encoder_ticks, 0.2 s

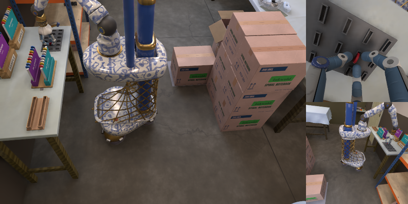R joints 38 44 15 102 -18 37 -100, 477 -213 796, -2 0 -100, 6 100 0, 20, tips 0 -18 146, 15 9 147, -16 9 146. Torso joints 512. Base. Camera -10 1170 1915, -12 -58 -80, -99 13 6
2481,2550,2215,3210,1845,2467,916,20,0,-18,146,15,9,147,-16,9,146,512,0,0,2048

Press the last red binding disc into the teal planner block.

2480,2555,2214,3209,1843,2462,917,21,0,-18,146,15,9,146,-16,9,147,512,0,0,2048
